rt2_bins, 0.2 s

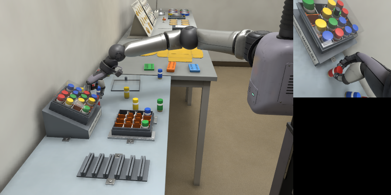R 667 -225 56, 0 -1 -100, 97 25 0, 17, tips 12 24 104, 20 53 106, 6 54 105, -8 34 53. Base. Camera 367 752 533, 9 -90 -43, -100 -9 0

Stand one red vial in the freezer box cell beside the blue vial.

0 114 135 146 128 128 138 248 128 129 128 128 128 128 128 128 128 128 128 127 128 128 128
